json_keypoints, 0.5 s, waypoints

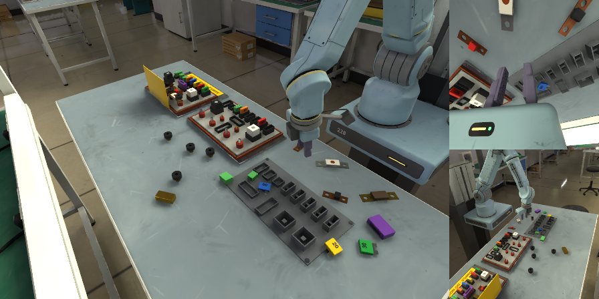R 430 9 80, -14 8 -99, 42 91 1, 28. Base. Camera 871 320 533, -41 -64 -65, -81 58 -6
{"arm": {"points": [447.1, -0.6, 199.0, 420.3, -13.1, 80.2, 440.5, 30.3, 80.7]}, "base": [0.0, 0.0, 0.000]}

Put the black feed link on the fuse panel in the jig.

{"arm": {"points": [469.1, 71.4, 174.6, 424.7, 101.9, 64.8, 466.0, 126.2, 65.3]}, "base": [0.0, 0.2, 0.000]}
